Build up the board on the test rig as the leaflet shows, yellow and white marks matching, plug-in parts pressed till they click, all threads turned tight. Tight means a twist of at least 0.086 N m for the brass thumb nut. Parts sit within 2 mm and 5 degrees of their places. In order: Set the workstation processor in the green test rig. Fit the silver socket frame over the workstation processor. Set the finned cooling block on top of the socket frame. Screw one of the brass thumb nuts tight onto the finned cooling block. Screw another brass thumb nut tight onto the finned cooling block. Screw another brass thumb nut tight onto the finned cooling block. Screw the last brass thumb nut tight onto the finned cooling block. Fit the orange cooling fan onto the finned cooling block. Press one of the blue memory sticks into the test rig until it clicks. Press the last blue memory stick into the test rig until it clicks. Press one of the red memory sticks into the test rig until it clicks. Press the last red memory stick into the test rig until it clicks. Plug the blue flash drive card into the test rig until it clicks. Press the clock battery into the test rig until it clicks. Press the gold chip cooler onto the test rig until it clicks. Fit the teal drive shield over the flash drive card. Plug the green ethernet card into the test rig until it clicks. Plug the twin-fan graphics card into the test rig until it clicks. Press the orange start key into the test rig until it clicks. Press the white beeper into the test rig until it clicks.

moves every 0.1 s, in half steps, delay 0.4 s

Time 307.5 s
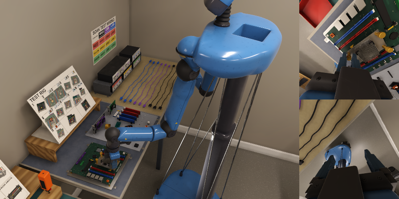C535 R579770694500600500577500564094e608734623 L464777488500600500455500589018e536733518

L500500500500386500500
L500498500500384500500
L500498500500384500500
L500500500500386500500
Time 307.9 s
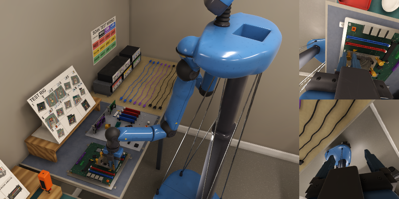C535 R579770694500600500577500564094e608734623 L464777488500600500400500509018e536733518

L500500500500394500500
L500500500500434500500
L500500500500478500500
L502500499500496500500
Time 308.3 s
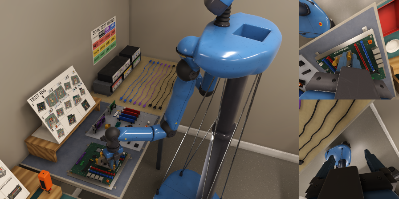C535 R579770694500600500577500564094e608734623 L464777488500600500423500436018e536733518

hold
hold
L500498500500502500482
hold
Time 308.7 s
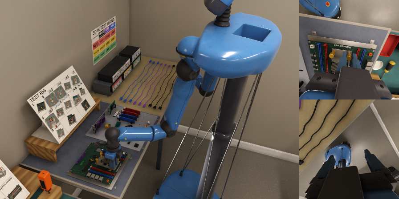C535 R579770694500600500577500564094e608734623 L464777488500600500464500407018e536733518

hold
hold
hold
hold
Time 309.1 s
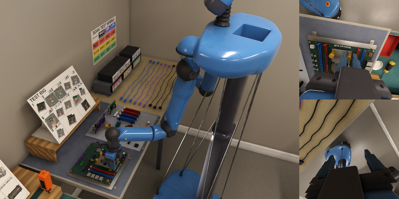C535 R579770694500600500577500564094e608734623 L464777488500600500464500407018e536733518

L500500500500508500500
L500500500500548500500
L500500500500592500500
L501500502500612500500
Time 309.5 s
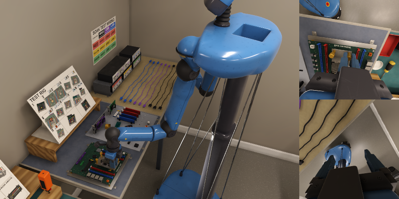C535 R579770694500600500577500564094e608734623 L464777488500600500464500407013e536733518

L501502502500614500500
L501502502500614500500
L501502502500616500500
L501502502500616500500
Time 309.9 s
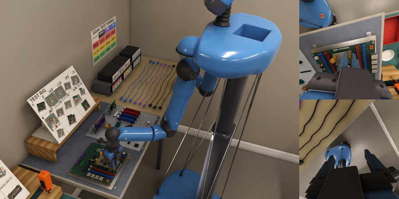C535 R579770694500600500577500564094e608734623 L464777488500600500425500434013e536733518

L501502502502616499500
L501502502502616499500
L503502501500616500500
L503502501500614500500
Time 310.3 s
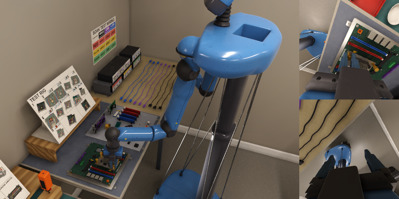C535 R579770694500600500577500564094e608734623 L464777487500600500401500517013e536733518

L503502501502614499500
L503502501502616499500
L503502501500616500500
L503502501500614500500
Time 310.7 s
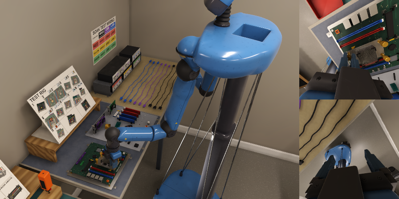C535 R579770694500600500577500564094e608734623 L464777488500600500461500592013e536733518

L503502501500614500500
L502502499500616500500
L502502499500616500500
L502502499500616500500
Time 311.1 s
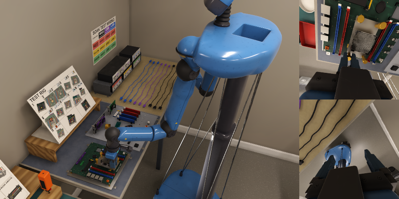C535 R579770694500600500577500564094e608734623 L464777488500600500547500589013e536733518

L502502499500616500500
L502502499500616500500
L502500499500614500500
L500500500500614500500
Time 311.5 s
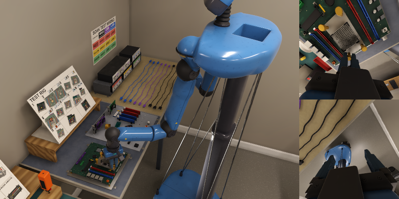C535 R579770694500600500577500564094e608734623 L464777488500600500595500530013e536733518

L500500500500608500500
L500500500500566500500
L500500500500522500500
L500500500500504500500
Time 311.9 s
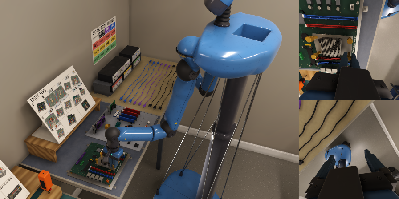C535 R579770694500600500577500564094e608734623 L464777488500600500577500436013e536733518

hold
L500500500500500500510
L500500500500500500505
hold
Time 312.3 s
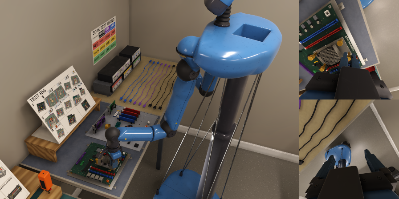C535 R579770694500600500577500564094e608734623 L464777488500600500555500416013e536733518

hold
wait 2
L500500500500492500500
L500500500500450500500
L500500500500406500500
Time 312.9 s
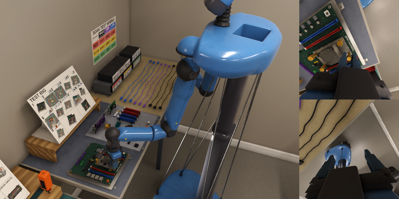C535 R579770694500600500577500564094e608734623 L464778488500600500555500416018e536733518

L500500500500388500500
L500500500500386500500
L502498499500386500500
L502498499500384500500
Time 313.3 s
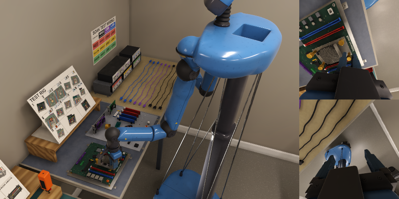C535 R579770694500600500577500564094e608734623 L464778488500600500568500427018e536733518

L500500500500384500500
L500500500500384500500
L500500500500384500500
L500498500500384500500
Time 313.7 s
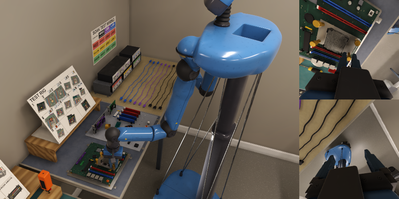C535 R579770694500600500577500564094e608734623 L464778488500600500599500516018e536733519

L500498500500386500500
L500500500502386499500
L500500500502386499500
L500500500500384500500
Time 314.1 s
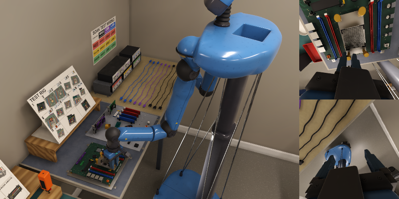C535 R579770694500600500577500564094e608734623 L464778488500600500550500587018e537733519

L500500500500384500500
L500500500500384500500
L500498500500384500500
L500498500500384500500
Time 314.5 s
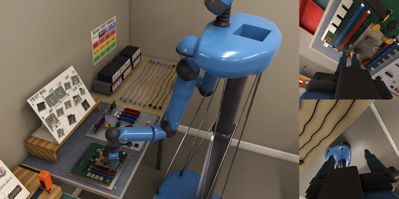C535 R579770694500600500577500564094e608734623 L464778488500600500475500597018e536733518

L500500500500384500500
L500500500500386500500
L500500500500386500500
L500500500500384500500
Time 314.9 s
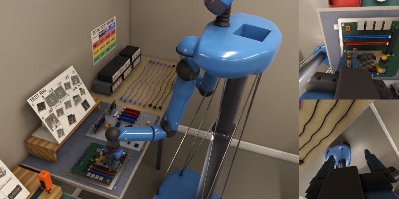C535 R579770694500600500577500564094e608734623 L464777488500600500405500531018e536733519

L500500500500384500500
L500500500500394500500
L502498499500434500500
L502498499500478500500
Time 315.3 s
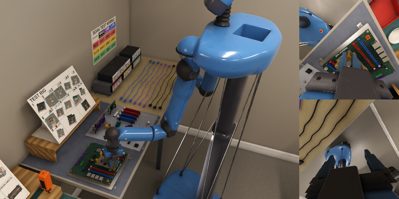C535 R579770694500600500577500564094e608734623 L464778488500600500411500455018e536733519

L500500500
hold
L500500500500500500482
hold
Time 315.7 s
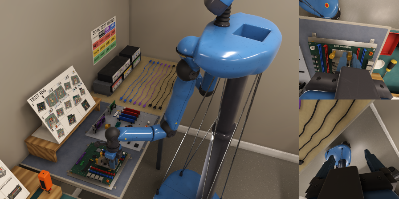C535 R579770694500600500577500564094e608734623 L464777488500600500463500407018e536733518

hold
hold
hold
hold
L500500500500508500500
